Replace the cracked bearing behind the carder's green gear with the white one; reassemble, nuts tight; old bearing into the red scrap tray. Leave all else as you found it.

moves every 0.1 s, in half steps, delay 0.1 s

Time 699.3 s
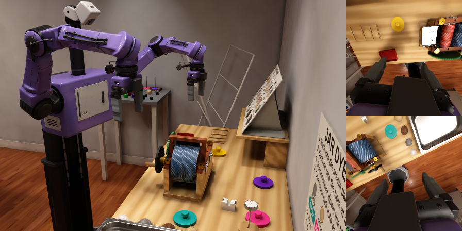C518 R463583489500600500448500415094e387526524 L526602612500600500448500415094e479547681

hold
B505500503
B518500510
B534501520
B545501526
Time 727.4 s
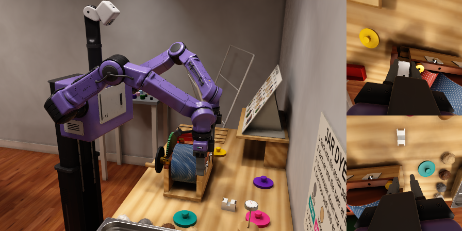C518 R526642502500600500483500402032e451553516 L538642575500600500474501404032e506552644

R480500497 L520500503
R445500505 L554500491
R448500512 L549500483
R478500513 L518500484
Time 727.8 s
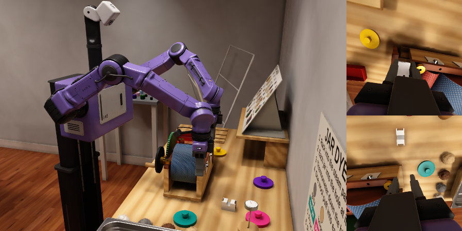C518 R522642502501600500482500402032e449550516 L543642575500600500474500404032e507553644

R523500506 L474500496
R554500497 L446500509e488478524
R552500490 L449500514
R526500488 L474500512
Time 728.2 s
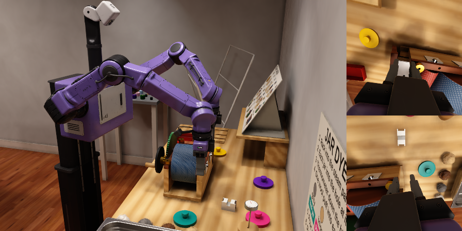C518 R525642502500600499482500402032e449550517 L539642575500600500473501404032e506553643

R479500495 L520500503
R444500503 L554500491
R447498514 L547500483
R478500515 L518500484
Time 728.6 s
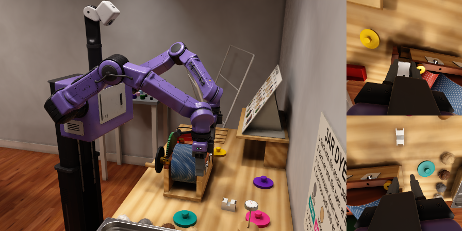C518 R522642502501600500482500402032e449550516 L543642575500600500473500404032e507553644

R525500506 L474500496
R557500495 L446500509e490480524
R552500488 L449500514
R523500489 L476500513
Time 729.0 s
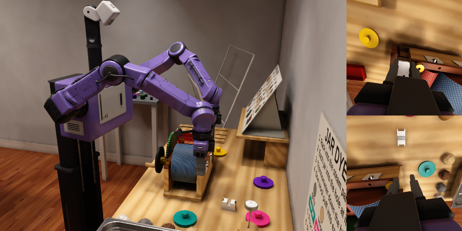C518 R526642502500600500482500402032e449550517 L539642575500600501473501404032e506553643

R476500496 L522500503
R443500505 L554500491
R450500512 L547500483
R478500513 L518500484
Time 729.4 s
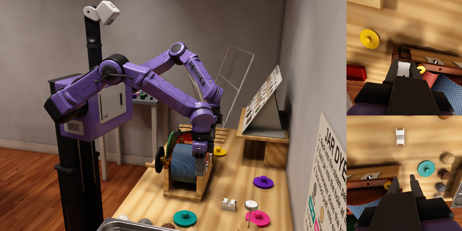C518 R522642502501600500482500402032e449550516 L543642575500600500474500404032e507553644

R525500506 L474500496
R554500497 L444500509e488480524
R550500490 L449500514e489482528
R528496488 L471496516
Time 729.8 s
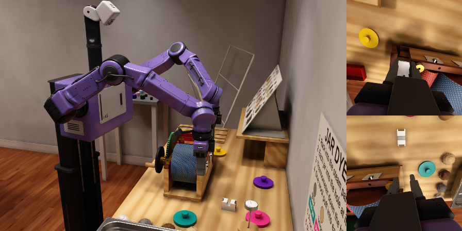C518 R525642502500600499482500402032e449550517 L539642575500600501473501404032e507553643

R501470488 L499470512
R486446497500506500500 L512446501500502500500
R483450535500536500500 L509450463500514500500
R489470569500564500500 L499470430500526500500
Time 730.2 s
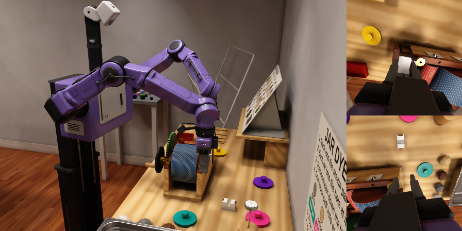C518 R526636501500600500480500402032e450551516 L539636576500600500473500404032e505550646

R496492565500558500500 L493492435500524500500
R502500535502534500500
hold
hold
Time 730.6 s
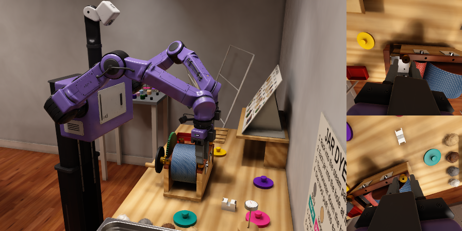C518 R525634511500600500452500412032e449547524 L538634566500600500461500408032e505551638

hold
hold
hold
R500508502500516500500 L501508496500508500500
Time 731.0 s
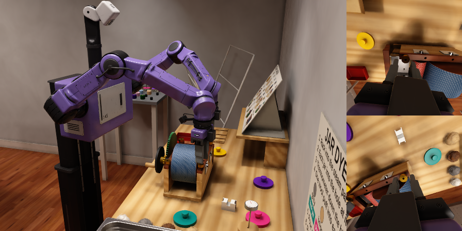C518 R525634511500600500452500412032e449547524 L538634566500600500461500408032e505551638

R499516506500532500500 L501516494500514500500e511518499
R499530506500530500500 L501530494
R500536502500518500500 L500538498
R500532500 L500532500
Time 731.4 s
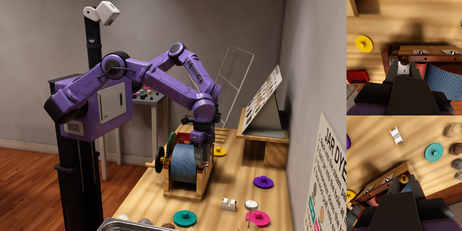C518 R525637511500600500439500420032e449548525 L538637566500600500456500410032e506553638

R500518500 L500518500
L500506500
R498500500500500500468 L500500500500500500468
hold
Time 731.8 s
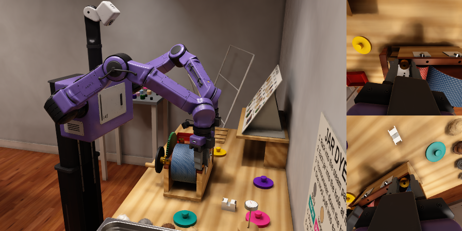C518 R525641511500600500438501421024e450549525 L538641565500600500456500410024e507555637

R500500500 L500500500
hold
R500500500498492500500 L498500500500494500500
R500500502498452500500 L499500498500454500500
R501498502498416500500 L499498498500416500500e484478480
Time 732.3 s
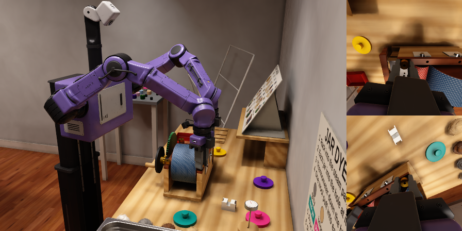C518 R525641511500600500439500421024e451549525 L538641565500600500456500410023e507555637

R501494502500422500500 L499494498500422500500
R500492500500454500500 L499490498500454500500
R500492500
R500494500500496500500
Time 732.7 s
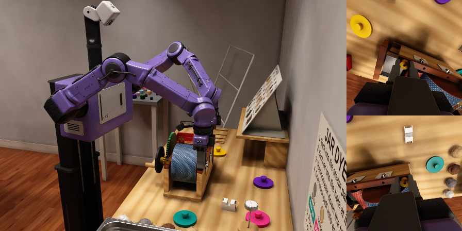C518 R525640512500600500476500403024e450549522 L538640565500600500496500400023e505551634

hold
hold
hold
R499488498 L500490500
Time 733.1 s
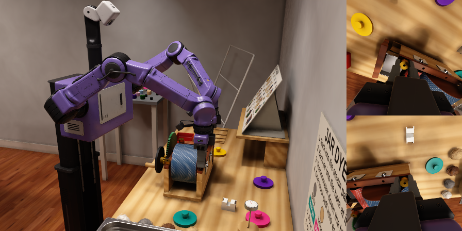C518 R525639512500600500478500403023e450549522 L538640565500600500497500400023e504551634

R500480490 L497482503
R508484461500498500500 L486480513500502500500
R516502428500492500500 L475490525500504500500
R520538402500482500500 L466506537500512500500
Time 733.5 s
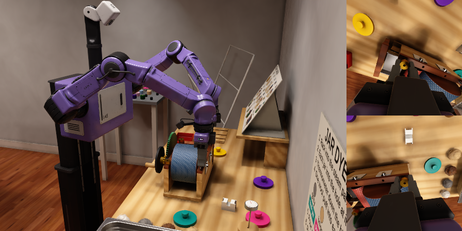C518 R526637510500600500478500402023e449549521 L537637566500600500497500400023e504550635

R521572396500474500500 L462526546500520500500
R518606412498466500500 L466550545502528500500e510510542
R514626435499464498500 L474568537500532502500
R509634463499468498500 L484574523500526502500
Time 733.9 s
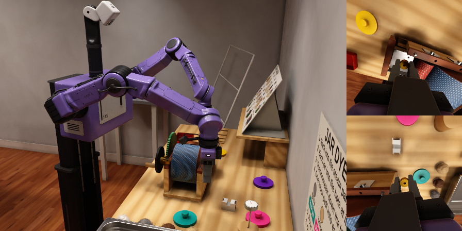C518 R529647493500600501492501400023e454561511 L531641573501600500486500401023e503548642

R505628479499478498500 L493570513500518500500
R502602490498486500500 L497554505
R501574496 L497538503
R500540502 L498520501
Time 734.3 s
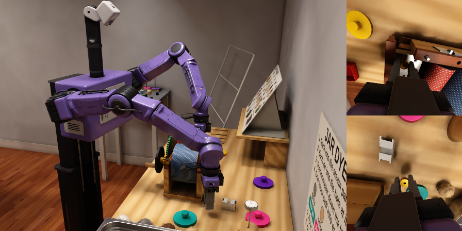C518 R530671487500600500508500400023e458579507 L530654576500600500474500404023e507553642

hold
R500502502
hold
hold
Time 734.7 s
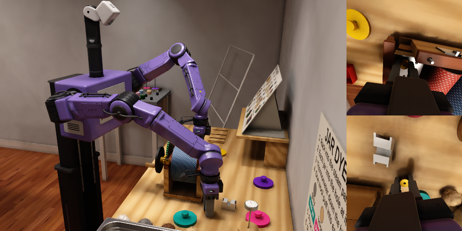C518 R530674488500600500508500400023e458581507 L529656576500600500474500404023e507554642

R500502500500500500510 L500502500500500500510
R500502500500500500509 L500502500500500500508
hold
hold
R500498500
